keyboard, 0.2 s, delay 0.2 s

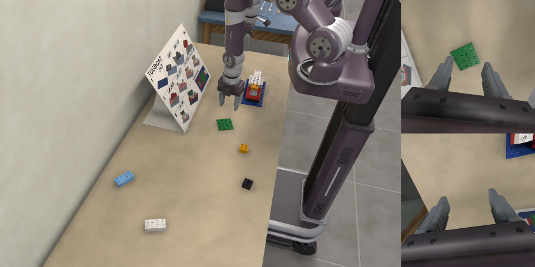R 242 822 1448, 0 100 0, -26 0 -97, 72. L 133 857 1023, 1 100 0, 89 -1 -45, 53. Base. Camera 954, 1 71 71, 100 -2 0

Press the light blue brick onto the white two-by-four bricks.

L> a29 f1 s38 e3
